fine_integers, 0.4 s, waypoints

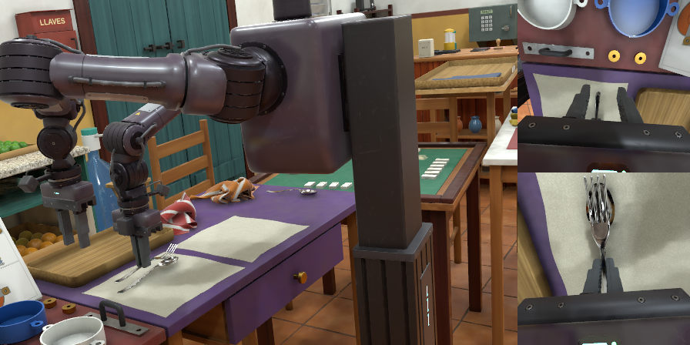R 450 68 844, 0 0 -100, -99 13 0, 7. L 482 222 952, 0 0 -100, 99 -15 0, 40. Base. Camera -419 1076 1341, 46 -85 -24, -89 -45 -11
45038,6766,84443,-20670,23637,12,686,48190,22174,95159,23756,20522,29,3971,0,0,0

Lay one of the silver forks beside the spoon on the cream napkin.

45085,6683,84171,-20659,23631,18,0,48188,22140,95160,23767,20529,45,3971,1,-1,0
